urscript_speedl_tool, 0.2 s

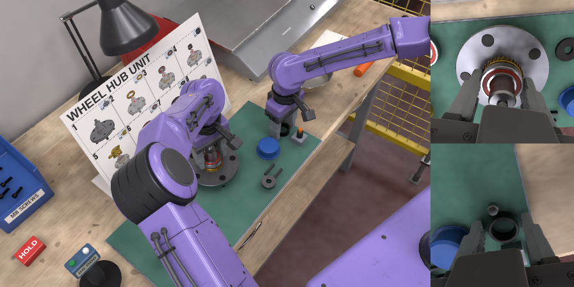R 122 863 694, 1 100 0, 74 0 68, 51. L -68 818 576, 0 100 0, 82 0 57, 53. Base. Camera 888, -6 80 60, 100 7 0

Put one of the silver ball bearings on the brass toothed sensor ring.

speedl(in_tool([0.003, 0.002, 0.002, 0.02, 0.02, 0.00]), a=5) # right
rq_move(225) # right
speedl(in_tool([0.000, 0.000, 0.004, 0.00, 0.00, 0.00]), a=5) # left
rq_move(72) # left
set_base([0.000, 0.000, 0.00])
